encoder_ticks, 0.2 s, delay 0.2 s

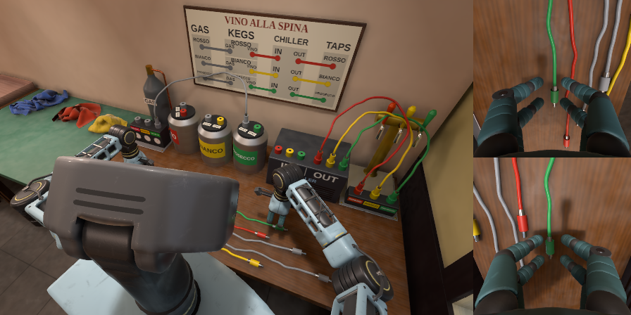R joints 58 8 -66 79 57 -99 50, 476 9 57, -2 2 -100, 98 19 -1, 25, tips 18 -21 131, 19 21 131, -19 21 131, -19 -21 131. L joints -30 69 30 94 75 -90 3, 353 549 60, 1 -5 -100, -99 -16 0, 25, tips 19 21 131, 19 -21 131, -19 -21 131, -19 21 131. Torso joints 688. Base. Camera 17 -119 806, 60 38 -70, 53 -85 -1
2710,2145,1300,2949,2692,920,2618,25,18,-21,131,19,21,131,-19,21,131,-19,-21,131,1709,2836,2390,3121,2898,1030,2082,25,19,21,131,19,-21,131,-19,-21,131,-19,21,131,688,0,0,2048

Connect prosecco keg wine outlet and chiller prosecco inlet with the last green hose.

2707,2129,1277,2938,2673,924,2617,25,18,-21,131,19,21,131,-19,21,131,-19,-21,131,1700,2837,2371,3110,2865,1053,2080,26,19,21,131,19,-20,131,-19,-21,131,-19,22,131,688,0,0,2048
